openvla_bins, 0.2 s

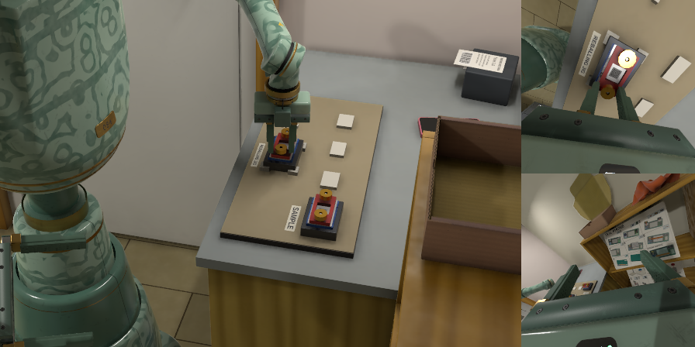R -208 133 942, 97 -6 24, 17 86 -49, 110. L 43 -57 1701, 0 79 61, 100 0 1, 31. Base. Camera 1071, 1 -79 -62

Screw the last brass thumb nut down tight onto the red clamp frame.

128 128 128 128 128 128 255 128 128 128 128 62 77 72 128 128 128
